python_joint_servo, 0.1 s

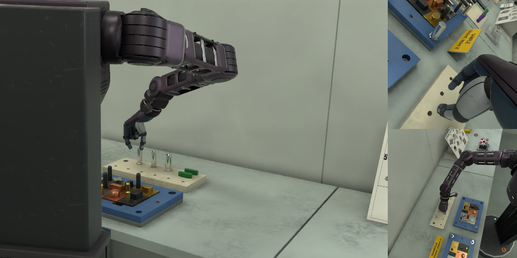R joints 76 31 -103 80 97 -38 -29, 525 -43 928, -3 -8 -100, 33 94 -8, 15, tips 13 20 105, 13 59 105, 6 36 62, -8 34 56, -18 32 50. Torso joints 779. Base. Camera -949 -392 1371, 96 11 -25, 13 -99 3
arm.servo_j([1.329, 0.537, -1.804, 1.391, 1.701, -0.671, -0.503])
arm.gripper.move(0.015)
arm.move_thumb(0.013, 0.020, 0.105)
arm.move_index(0.013, 0.059, 0.105)
arm.move_middle(0.006, 0.036, 0.062)
arm.move_ring(-0.008, 0.034, 0.056)
arm.move_little(-0.018, 0.032, 0.050)
torso.move(0.779)
base.move(0.000, 0.000, 0.000)

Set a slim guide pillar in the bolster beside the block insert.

arm.servo_j([1.233, 0.508, -1.659, 1.115, 1.879, -0.724, -0.823])
arm.move_index(0.012, 0.059, 0.105)
arm.move_middle(0.005, 0.036, 0.062)
